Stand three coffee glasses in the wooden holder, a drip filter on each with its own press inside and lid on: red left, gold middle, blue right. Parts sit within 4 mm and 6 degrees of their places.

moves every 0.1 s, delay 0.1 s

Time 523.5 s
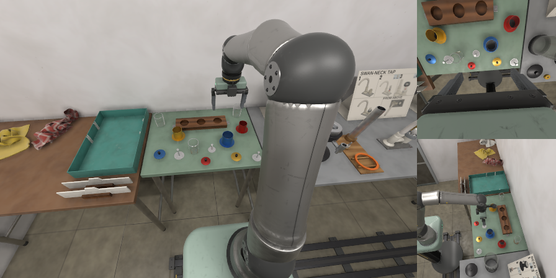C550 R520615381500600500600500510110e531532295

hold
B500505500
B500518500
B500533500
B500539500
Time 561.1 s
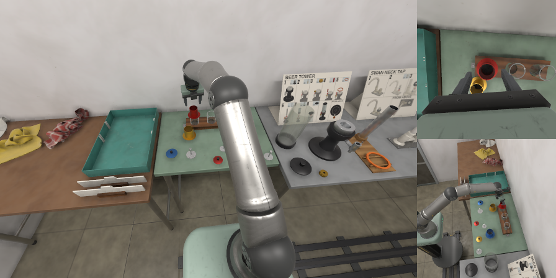C550 R477643427494597525597500525067e512564330

R490517465500498500505
R490528463500497500500
R490533466500497500500
R492532474499498500500
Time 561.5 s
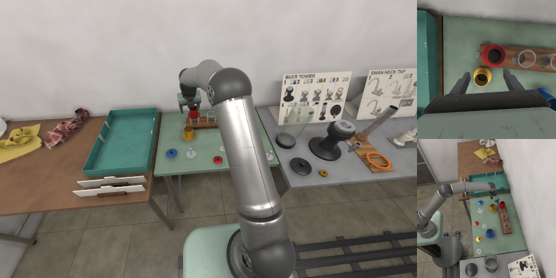C550 R473650414493596525596500528076e511556323

R495528482499498500500
R497522490
R499516495
R500510499
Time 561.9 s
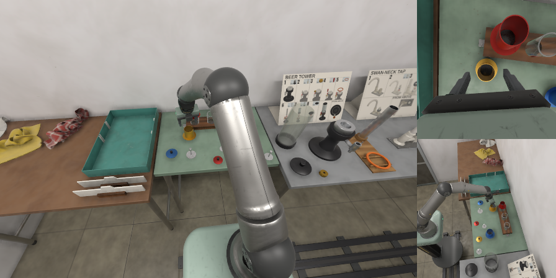C550 R471662405492597525595500531076e509556322

R500505500
R500502500
hold
hold
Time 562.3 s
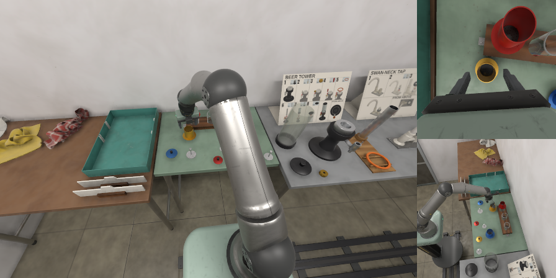C550 R471665405492597525595500531076e508557323

hold
R499506499
R499513499
R499520500
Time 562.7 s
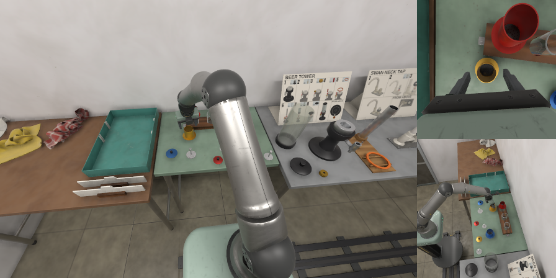C550 R470667404492597524595500531076e508557323

R500523500
R500520500
R500515499
R500509500
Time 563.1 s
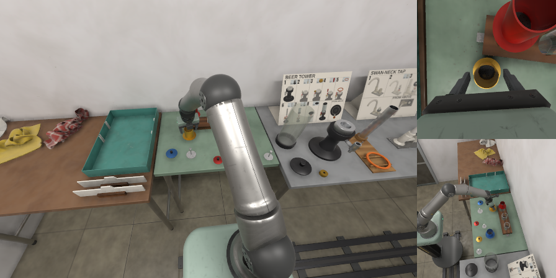C550 R470675404492597524595500531076e507562326

R500505500
hold
hold
R500500500500500500469
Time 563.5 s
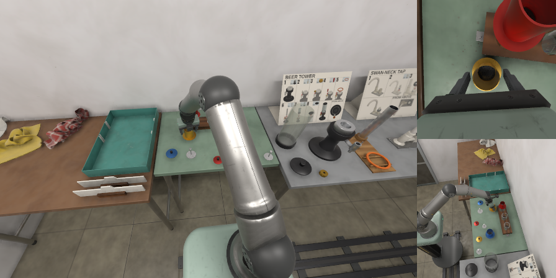C550 R470677404492597524595500531076e506563327

hold
hold
hold
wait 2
R500490500
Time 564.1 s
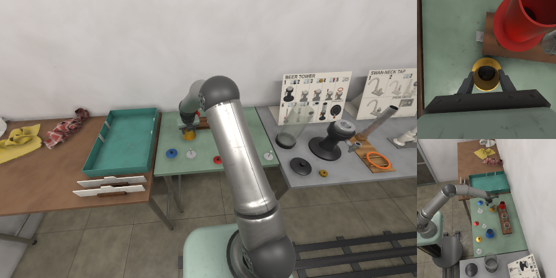C550 R470677404492597524595500531053e506563327

R500479500
R501464501500501500500
R503452503500502500500
R507447505500503500500
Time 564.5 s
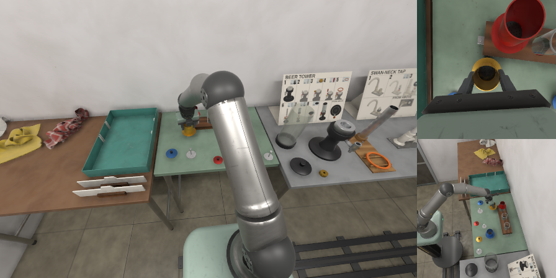C550 R471666405492597525595500530053e508559324

R511448508500504500500
R518452514500504500500
R525458519500504500500
R532471526500504500500
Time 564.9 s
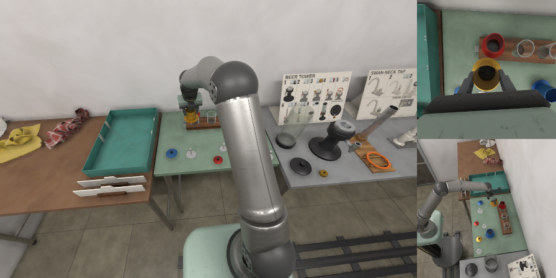C550 R477643410494597525597500524053e512551318

R538484531500504500500
R541501532500504500500
R540514531500504500500
R533523526500503500500
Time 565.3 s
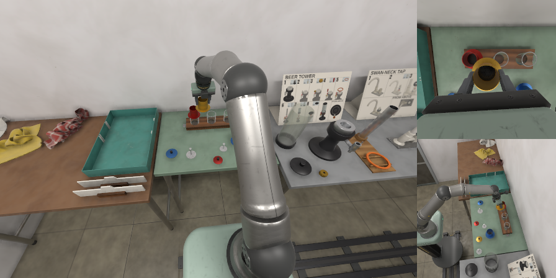C550 R494639423495597525598500518053e519554323

R525526520500502500500
R516523513
R508518507501501500500e506510508
R503511503
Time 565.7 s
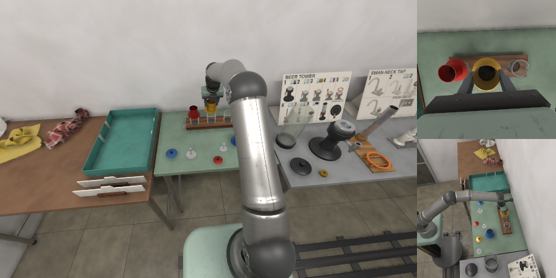C550 R503649430496597525599500516053e523562331

R502506501
R500503500
hold
hold
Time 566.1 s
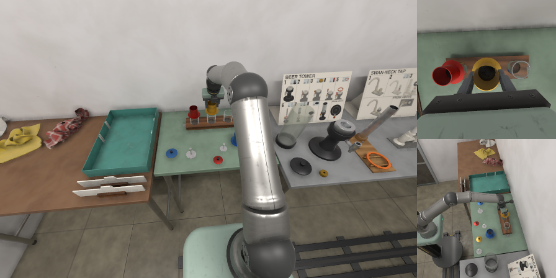C550 R504652431496597526599500515053e524564333

R500500500
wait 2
R500504500
R499509499
R499511499
R500510500
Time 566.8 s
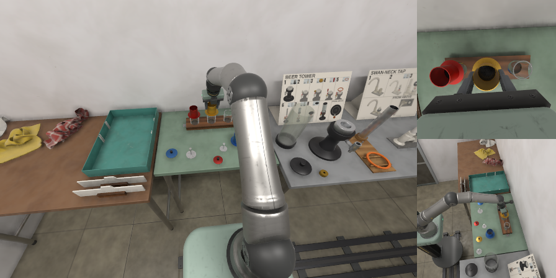C550 R504654431496597526599500515053e524564333

R500508500
R500505500
hold
hold
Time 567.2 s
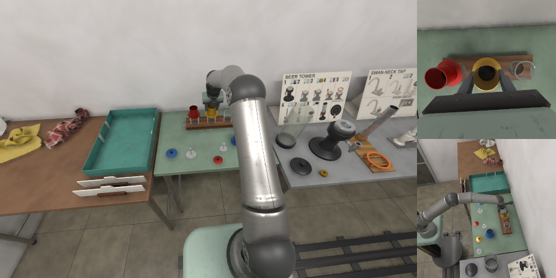C550 R504657431496597526599500515053e524566334

R500501500500500500515
hold
hold
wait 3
R500491500
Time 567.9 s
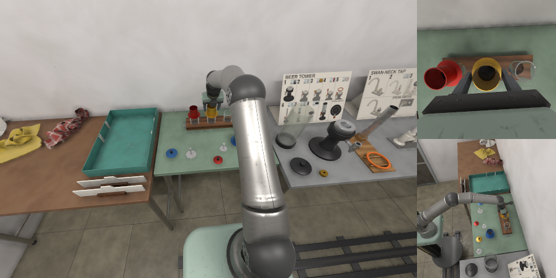C550 R504657431496597526599500515068e524566334

R500481500
R502474498
R506474495500501500505
R517482484500502500500
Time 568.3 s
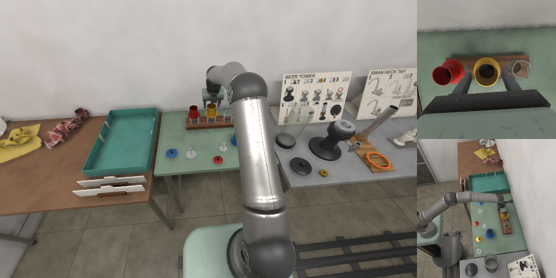C550 R504651430496597526599500515068e524563332

R528494473500502500507
R535502467500503500500
R537506465499504500505
R538510464499505500500
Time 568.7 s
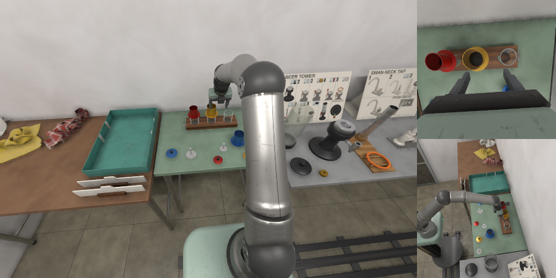C550 R515646420497596526599500512077e529552323

R537513464500505500500
R536516465500505500500
R535518467499505500500
R530520472499504500500
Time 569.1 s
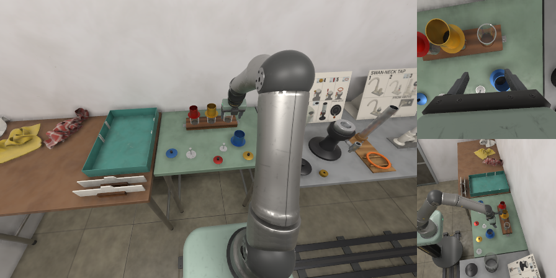C550 R531652405498596527600500504082e536544315

R523520478500503499500
R514517486
R508514493
R504510497
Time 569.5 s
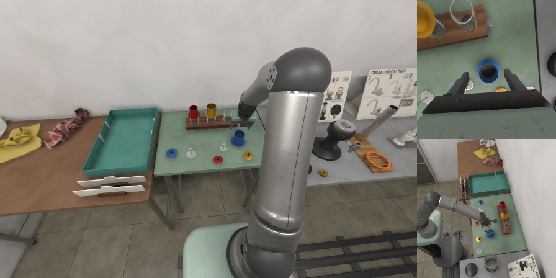C550 R542660395500596527600500500082e540543312

R501506499
R500503499
hold
hold
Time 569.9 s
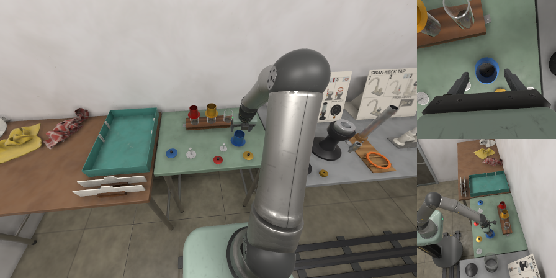C550 R542663394500596526600500500082e540544313

hold
R500506500
R499513500
R499520500
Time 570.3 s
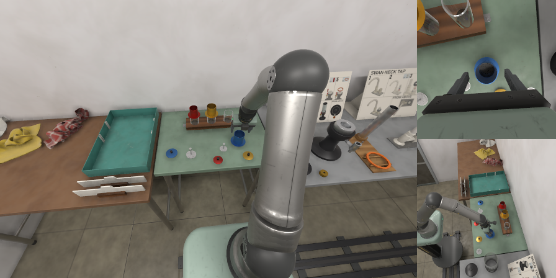C550 R542665394500597526600500500082e540544314

R500523499
R500520500
R500515500
R500509500
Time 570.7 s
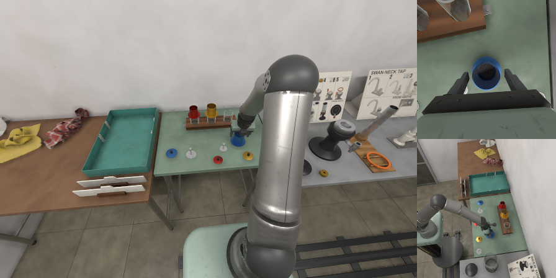C550 R542674394500597526600500500082e540548319

R500505500
hold
hold
R499500500500501500469
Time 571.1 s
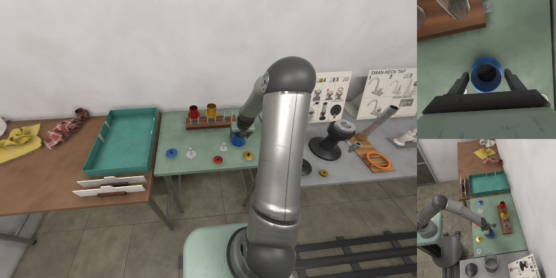C550 R542676394500597526600500500082e541550321

hold
R500500500
hold
hold
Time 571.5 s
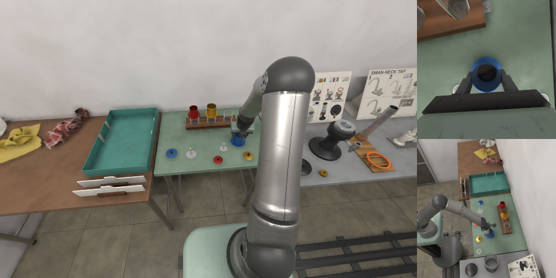C550 R542676394501597526600500499059e540550321

hold
R500490500500500500490
R499478502
R497466510500499500500
R493459522500498500500
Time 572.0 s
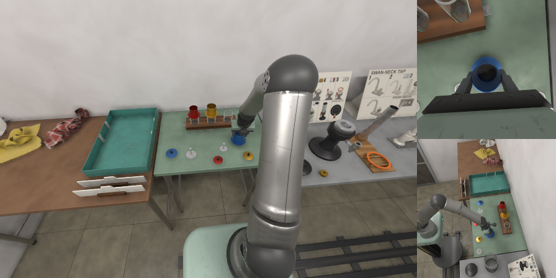C550 R542671394501596526600500499059e540547318

R490460533
R488467541500498500500
R486476547500498500500
R485481549500498500500
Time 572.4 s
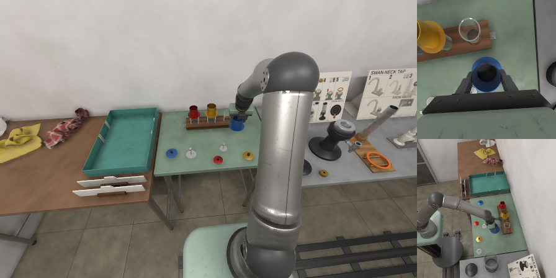C550 R538655407500597526600500501059e538547318

R486488547500498500500
R488493542
R491499531501499500500
R494502521
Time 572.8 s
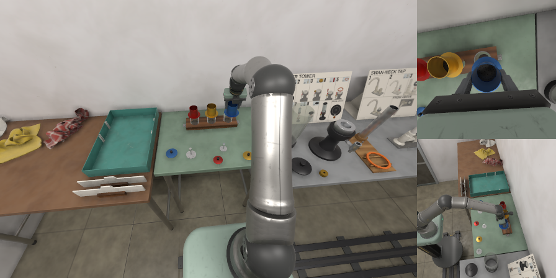C550 R532649428499597525600500504059e535558329

R497504512
R498504506
R500503501
R500501500
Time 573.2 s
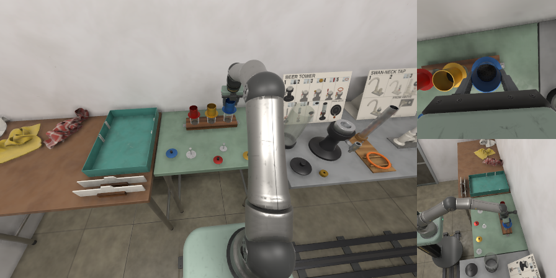C550 R530650434499597526600500505059e534564333

hold
hold
R500504499
R499509499
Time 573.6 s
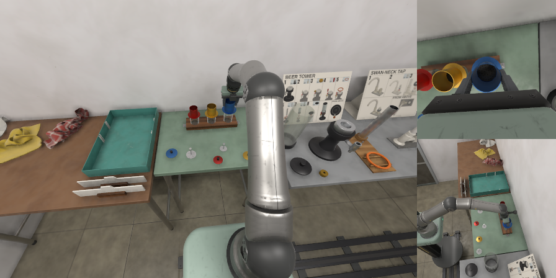C550 R530651434499597526600500504059e534564333

R499511500
R500511500
R500508499
R500504500
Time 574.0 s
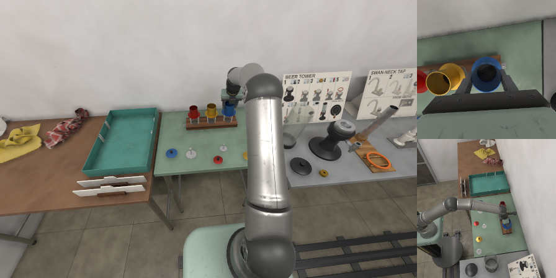C550 R530656434499597526600500505059e534565334

R500501500
hold
hold
R500501500500500500515
hold
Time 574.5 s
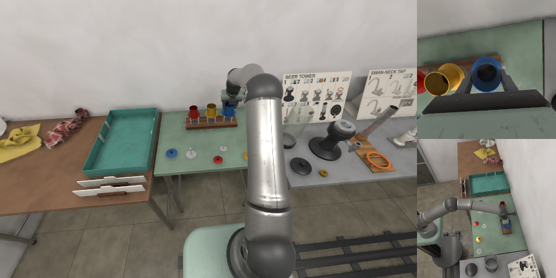C550 R530656434499597526600500505059e534565334

hold
hold
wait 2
R500491500
R500481500
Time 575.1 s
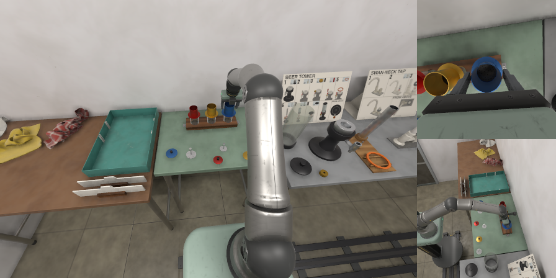C550 R530656434499597526600500505074e534565334

R500468500
R500461499500500500487
R498470491
R497486481499499500475
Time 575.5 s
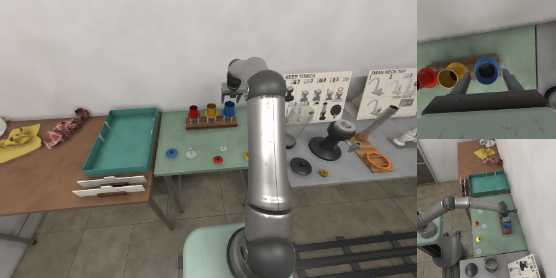C550 R530644433499596526600500504072e534561331

R494503468
R493514458500499500487
R492520453500498500500
R492522454
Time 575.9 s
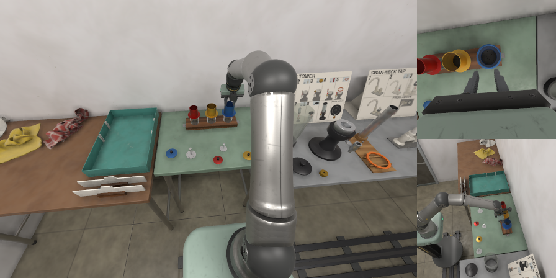C550 R528643420499597526600500506034e534551322

R492524455500499500500
R492525455500498500500
R492526456
R492526458499498500500
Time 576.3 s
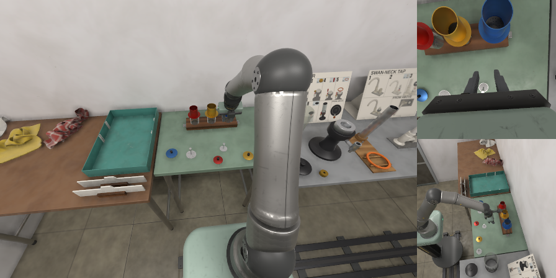C550 R524654400498596527600500508034e533543313

R494524464
R496521472
R497517481
R497513487
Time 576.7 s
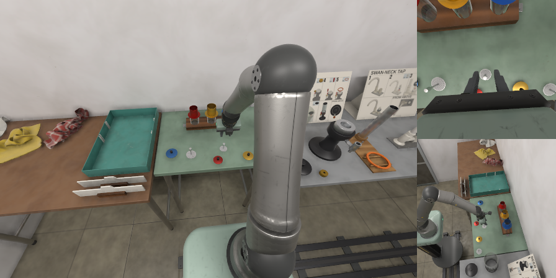C550 R521664384498596526599500510034e531540309

R498508493
R499505498500499500500
R500503499
hold
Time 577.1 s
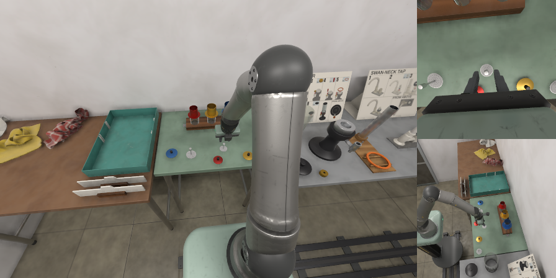C550 R521668381498597526599500511034e530541310

hold
hold
R500507500
R499513500
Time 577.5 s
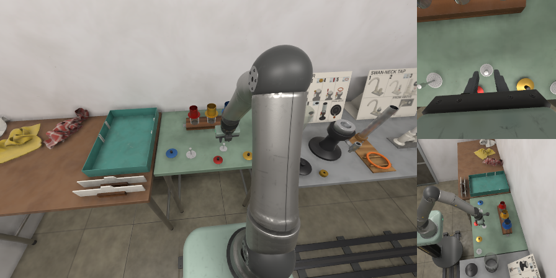C550 R521669381497597526599500511034e530541310

R499516500
R500515500
R500511500
R500506500
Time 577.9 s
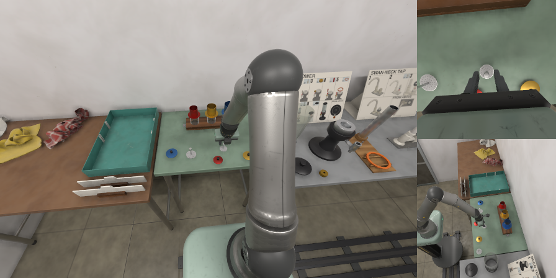C550 R520675381497597526599500511034e529544314

hold
hold
R500500500500500500473
hold
